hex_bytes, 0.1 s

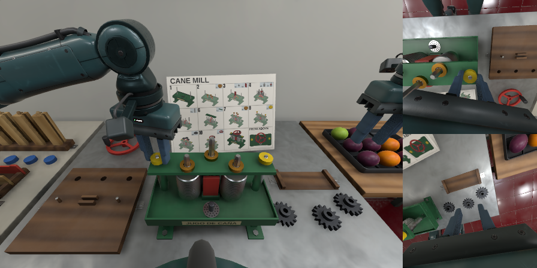R 375 221 271, 0 100 0, 100 0 -7, 37. L -96 245 238, 1 100 0, -96 1 26, 29. Base. Head 0 38. Camera 432, 0 61 79, 100 0 0

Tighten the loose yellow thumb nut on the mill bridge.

800800800800800800A9F7FC8068097EE7F8872DC6800800800800800
